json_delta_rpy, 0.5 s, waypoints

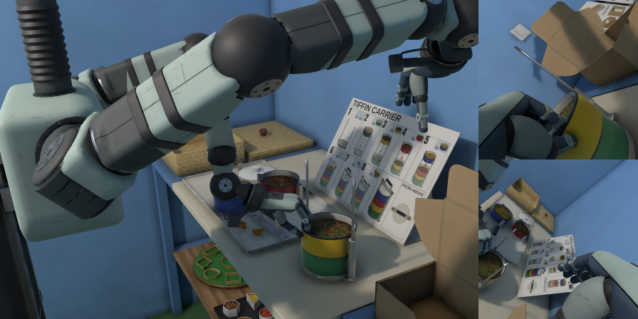R 598 -246 420, 6 16 -99, 31 94 17, 81, tips 13 -10 103, 18 89 104, 3 90 105, -11 90 102. L 511 -14 102, 44 -21 -87, -76 42 -49, 1, tips 16 -33 104, 17 -48 106, 4 -44 105, -11 -44 102. Base. Camera 82 -872 654, 30 88 -36, 94 -34 -6

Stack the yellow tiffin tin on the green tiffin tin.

{"right": {"position": {"x": -0.4, "y": -0.6, "z": 0.2}}, "left": {"position": {"x": 6.3, "y": 44.2, "z": 22.9}, "rotation": {"roll": -0.1, "pitch": -0.1, "yaw": 0.0}, "grip": 0.21, "thumb": {"thumb_x": -2.4, "thumb_y": 9.1, "thumb_z": -0.8}, "index": {"index_x": 0.0, "index_y": -6.2, "index_z": -0.6}, "middle": {"middle_x": -0.3, "middle_y": -8.7, "middle_z": 0.1}, "ring": {"ring_x": 0.1, "ring_y": -9.6, "ring_z": 0.1}}, "base": {"forward": 0.1, "left": 0.0, "turn_left": 0.0}}
